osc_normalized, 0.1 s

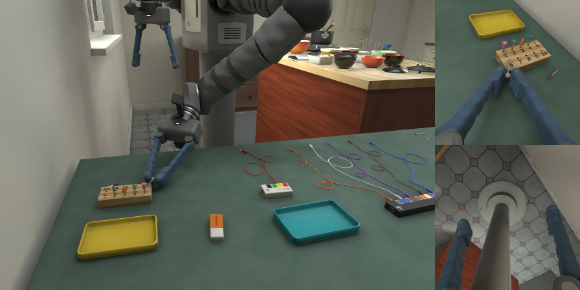R 290 178 211, 0 0 -100, 78 -62 0, 124. L 390 570 22, 61 62 -50, 71 -70 0, 8. Camera 486 1138 336, -36 -85 -39, -92 39 1

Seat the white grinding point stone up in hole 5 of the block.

[0.000, 0.000, 0.000, 0.000, 0.000, 0.000, -1.00, -0.001, 0.000, 0.095, 0.000, 0.000, 0.000, 0.85]
